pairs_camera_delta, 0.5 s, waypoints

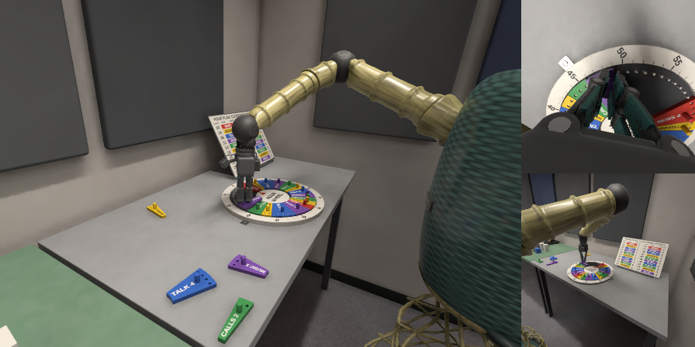R -56 76 886, -4 94 34, -13 -34 93, 10. Camera 417, 5 -94 -33

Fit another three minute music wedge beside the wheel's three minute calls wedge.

position x=+0 y=+10 z=+2 grip=-10
